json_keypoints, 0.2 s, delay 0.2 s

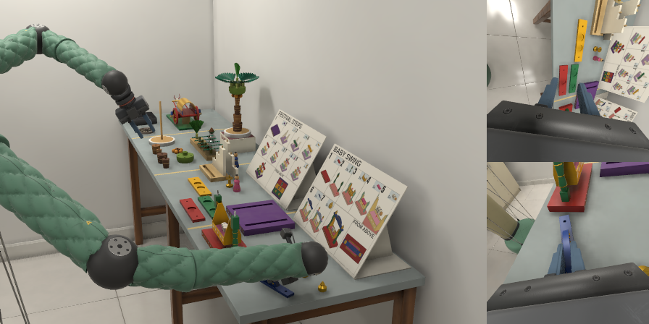R 829 -442 25, -24 78 -57, 96 30 0, 11. L 677 240 273, 47 -3 -88, 86 -21 47, 38. Base. Camera 209 -1742 867, 37 87 -33, 92 -39 0
{"right": {"points": [858.1, -536.4, 93.3, 813.9, -447.0, 24.7, 843.9, -437.7, 24.7]}, "left": {"points": [620.8, 244.0, 379.2, 702.3, 234.1, 287.0, 652.4, 246.1, 259.9]}, "base": [0.0, 0.0, 0.000]}

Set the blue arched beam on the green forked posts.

{"right": {"points": [857.2, -536.3, 97.5, 818.6, -445.3, 28.8, 837.7, -439.4, 28.8]}, "left": {"points": [620.8, 244.0, 379.3, 702.2, 234.0, 287.1, 652.3, 246.0, 259.9]}}
